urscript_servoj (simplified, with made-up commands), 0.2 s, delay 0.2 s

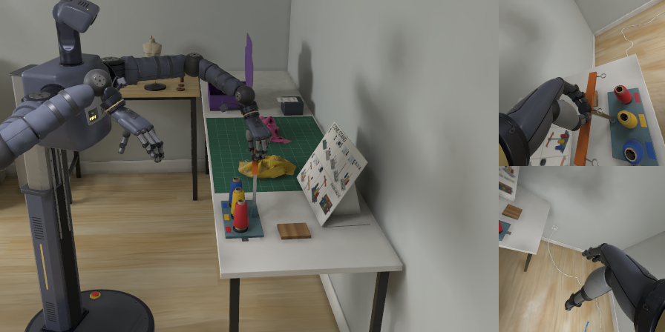R joints 88 78 -56 127 -98 91 -134, 439 -321 1248, 0 0 -100, 100 0 0, 96, tips 15 -12 123, 21 106 124, 4 106 125, -13 107 122, -28 104 102. L joints 90 46 -99 82 96 -45 -9, 638 200 1048, 0 0 -100, -73 68 0, 19, tips 16 -30 124, 23 -64 125, 5 -64 125, -10 -43 56, -22 -41 51. Torso joints 795. Base. Camera 1103 -1666 1903, -23 88 -42, 96 26 2
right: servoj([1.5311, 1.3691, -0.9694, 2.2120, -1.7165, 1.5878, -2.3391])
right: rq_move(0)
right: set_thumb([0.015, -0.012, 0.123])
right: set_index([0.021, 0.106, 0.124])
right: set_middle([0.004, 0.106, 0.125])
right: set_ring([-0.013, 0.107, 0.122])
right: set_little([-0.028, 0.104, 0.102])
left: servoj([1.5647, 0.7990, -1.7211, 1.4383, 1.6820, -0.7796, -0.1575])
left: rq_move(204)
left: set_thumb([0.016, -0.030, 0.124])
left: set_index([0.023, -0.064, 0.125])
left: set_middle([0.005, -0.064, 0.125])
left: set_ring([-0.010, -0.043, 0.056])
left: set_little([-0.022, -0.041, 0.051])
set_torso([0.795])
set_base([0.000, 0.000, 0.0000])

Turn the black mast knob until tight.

right: servoj([1.5330, 1.3699, -0.9677, 2.2108, -1.7139, 1.5894, -2.3409])
left: servoj([1.4103, 0.6913, -1.4416, 1.1475, 1.9632, -1.1297, -0.9550])
left: rq_move(243)
left: set_thumb([0.018, -0.058, 0.113])
left: set_index([0.022, -0.051, 0.121])
left: set_middle([0.006, -0.049, 0.119])
left: set_little([-0.021, -0.041, 0.052])
set_torso([0.794])
set_base([0.000, 0.000, -0.0002])
